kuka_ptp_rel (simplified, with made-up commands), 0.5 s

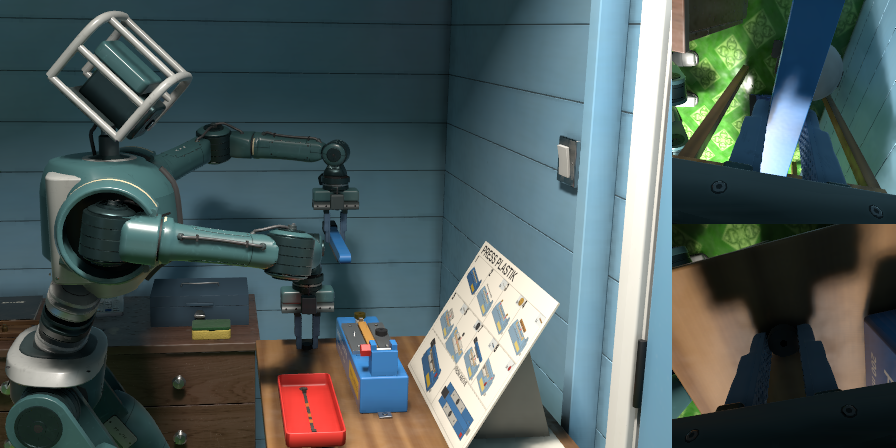R joints 82 -1 -100 79 -97 79 -8, 419 86 816, 0 0 -100, 100 -1 0, 24. L joints 112 56 -115 77 104 -86 -74, 519 406 972, 0 -1 -100, 100 -1 0, 25. Torso joints 356. Base. Camera 230 -1763 1477, 13 97 -21, 99 -13 2

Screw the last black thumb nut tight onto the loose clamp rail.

R: PTP_REL {A1 3.53, A2 2.10, A3 2.10, A4 2.76, A5 2.78, A6 2.52, A7 -13.26}
R: GRIP(0.2)
L: GRIP(0.1)
